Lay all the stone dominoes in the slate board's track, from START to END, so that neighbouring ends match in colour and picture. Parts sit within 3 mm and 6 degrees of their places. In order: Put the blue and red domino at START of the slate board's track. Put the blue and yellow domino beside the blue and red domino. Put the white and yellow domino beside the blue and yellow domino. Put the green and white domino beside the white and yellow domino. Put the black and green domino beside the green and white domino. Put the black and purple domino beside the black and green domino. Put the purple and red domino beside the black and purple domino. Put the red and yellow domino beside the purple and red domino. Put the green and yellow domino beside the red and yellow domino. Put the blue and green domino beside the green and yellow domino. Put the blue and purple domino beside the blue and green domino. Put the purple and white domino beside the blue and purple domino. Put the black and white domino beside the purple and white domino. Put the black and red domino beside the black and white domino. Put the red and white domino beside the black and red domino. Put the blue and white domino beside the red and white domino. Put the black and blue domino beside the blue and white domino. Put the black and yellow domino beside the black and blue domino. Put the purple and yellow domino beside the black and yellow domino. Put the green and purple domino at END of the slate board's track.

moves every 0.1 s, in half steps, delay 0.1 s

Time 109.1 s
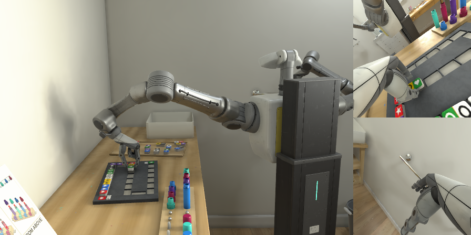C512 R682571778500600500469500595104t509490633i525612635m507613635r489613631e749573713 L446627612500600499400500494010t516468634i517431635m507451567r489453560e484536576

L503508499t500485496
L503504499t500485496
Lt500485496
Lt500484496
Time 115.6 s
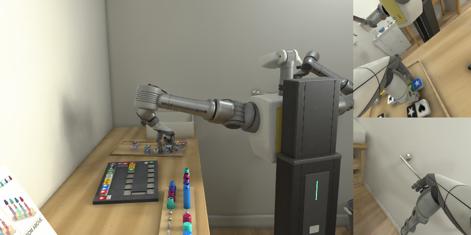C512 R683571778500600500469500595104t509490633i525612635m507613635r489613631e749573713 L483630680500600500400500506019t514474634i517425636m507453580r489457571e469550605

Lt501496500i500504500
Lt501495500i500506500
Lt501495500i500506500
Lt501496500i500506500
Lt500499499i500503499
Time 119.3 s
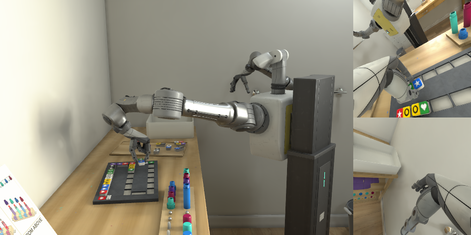C512 R599571802500600500428500570104t509490633i525612635m507613635r489613631e689573775 L458619610500600500403500476011t515469634i516432635m507452568r489453560e492549549

Lt500484495
Lt500484495
Lt500484495
Lt500484495
Lt500484496
Lt500484496
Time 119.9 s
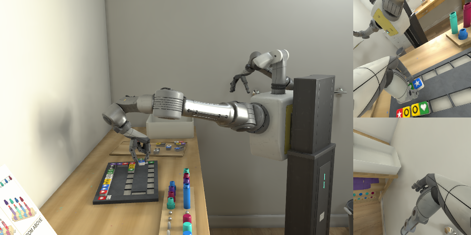C512 R599571801500600500428500570104t509490633i525612635m507613635r489613631e689573775 L458619610500600500403500476011t515469634i516432635m507452568r489453560e492549549

Lt500484495
Lt500484495
L496500494500502500500t500484495
L471506467500514500500t500484495
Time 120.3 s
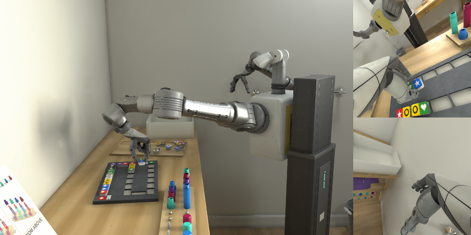C512 R600571801500600500428500570104t509490633i525612635m507613635r489613631e689573775 L458619610500600500403500476011t515469634i516432635m507452568r489453560e492549549

L445514442500524500500t500484495
L445522442500524500500t500484495
L461528456500518500500t500484496
L480518476497510501500t500484496
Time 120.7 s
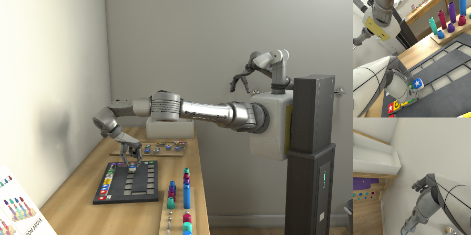C512 R599571801500600500428500570104t509490633i525612635m507613635r489613631e689573775 L448623600500600501401500490011t515469634i516432635m507452568r489453560e489551551

L495506491t500484495
L503498499499502502500t500484495
Lt500484495
Lt500484495
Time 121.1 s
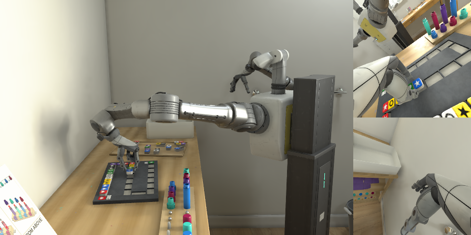C512 R600571801500600500428500570104t509490633i525612635m507613635r489613631e689573775 L447625598500600500400500493011t515469634i516432635m507452568r489453560e488553552

Lt500484495
L502506501t499484495
L504514502499502502500t499484495
L504516502t499484495
L503512499t499484495
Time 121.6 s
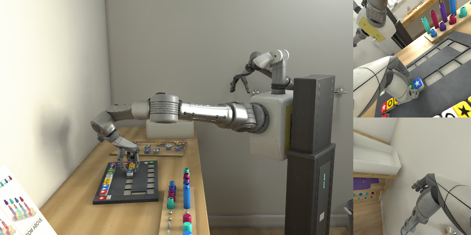C512 R599571801500600500428500570104t509490633i525612635m507613635r489613631e689573775 L447627598499600500400499494011t515469634i516432635m507452568r489453560e488553553

L503508499t499484496
L503504499t499484496
Lt499484495
Lt499484495
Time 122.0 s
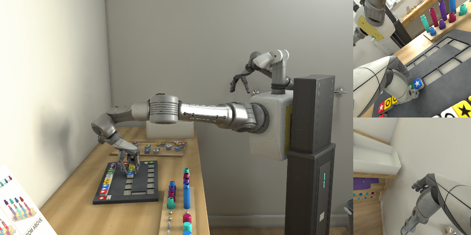C512 R599571801500600500428500570104t509490633i525612635m507613635r489613631e689573775 L447629598499600500400499494011t515469634i516432635m507452568r489453560e488554553

Lt499484495
Lt499484495
Lt499488497i502512497
Lt500496499i501504499
Lt500501500i500499500
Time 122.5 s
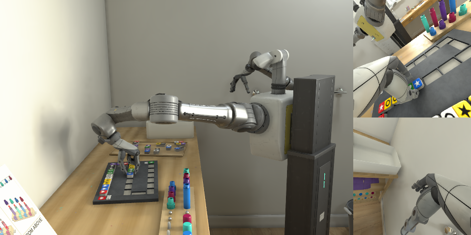C512 R599571801500600500428500570104t509490633i525612635m507613635r489613631e689573775 L447629598499600500400499494011t515469634i517432635m507452568r489453560e488554553

hold
hold
Lt500501500i500499500
Lt500503500i500497500
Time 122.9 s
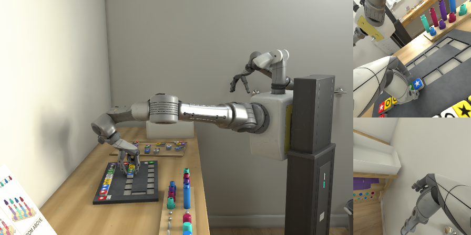C512 R599571801500600500428500570104t509490633i525612635m507613635r489613631e689573775 L447629598499600500400499494014t515471634i516430636m507452568r489453560e488554553

Lt499504500i500495500
Lt500503500m500501503r500501503
Lt500501500m500501507r500501505
Lm500502508r500501506
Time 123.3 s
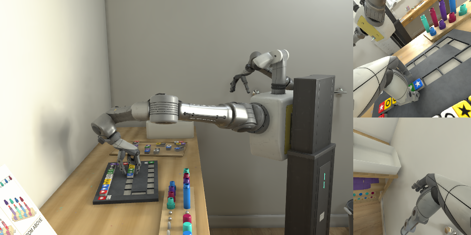C512 R600571801500600500428500570104t509490633i525612635m507613635r489613631e689573775 L447629598499600500400499494019t515474634i516425636m507452570r489454562e488554553

Lm499500507r500501506
L503496499m499500502r500502505
L503492499m500500502r500502504
L502488501m500500502
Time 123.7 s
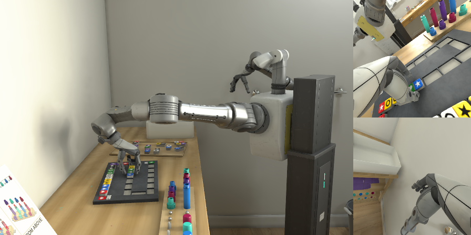C512 R599571801500600500428500570104t509490633i525612635m507613635r489613631e689573775 L447629598499600500400499494019t515474634i517425636m507453577r489456570e488554553

L500480500
L501472503m500499502
L505468522
L509468548501502498500
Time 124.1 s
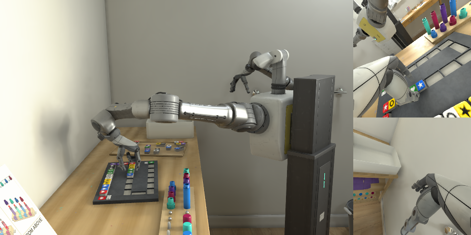C512 R599571801500600500428500570104t509490633i525612635m507613635r489613631e689573775 L447624599499600500400499494019t515474634i517425636m507453579r489457571e488553552

L512478578501504498500
L515490602500506500500e466512555
L518496618500506500500e463512567
L518496627500506500500
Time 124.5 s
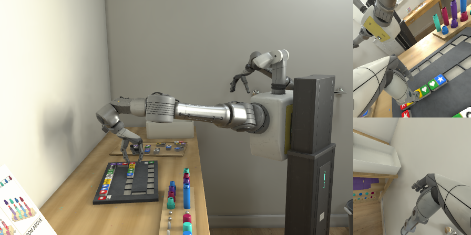C512 R599571801500600500428500570104t509490633i525612635m507613635r489613631e689573775 L449621616500600500400500497019t515474634i517425636m507453580r489457571e484554559

L519498630500506500500
L519500630502508501500
L519498630502508501500
L519498630502506501500e473516606
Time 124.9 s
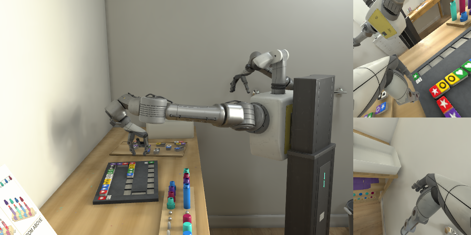C512 R599571802500600500428500570104t509490633i525612635m507613635r489613631e689573775 L453621643500600499400500502019t515474634i517425636m507453580r489457571e476558576

L519500630502506501500
L518502627502506501500
L516504613502506501500
L514508594502504501500
